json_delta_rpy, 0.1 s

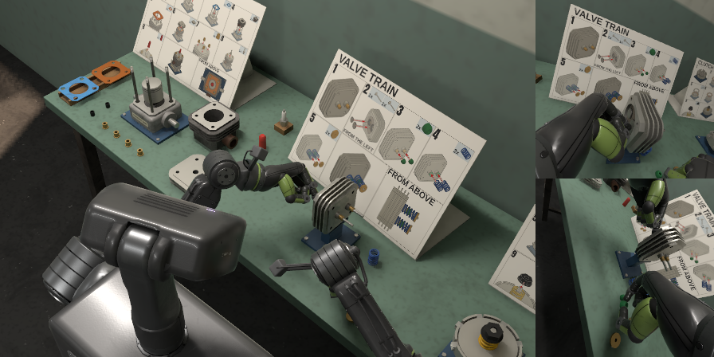R 441 -3 42, 7 -16 -98, 79 61 -4, 3, tips 17 33 106, 18 59 108, 7 44 68, -10 41 60, -22 41 54. L 542 126 116, 13 -82 -56, -99 -16 1, 0, tips 21 -44 80, 17 -48 124, 6 -44 74, -10 -40 66, -22 -39 60. Base. Camera -231 -403 1127, 53 46 -71, 65 -76 0

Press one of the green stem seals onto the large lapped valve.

{"right": {"position": {"x": 2.7, "y": 0.3, "z": 3.9}, "rotation": {"roll": 1.9, "pitch": 2.6, "yaw": -2.4}, "grip": 0.01}}
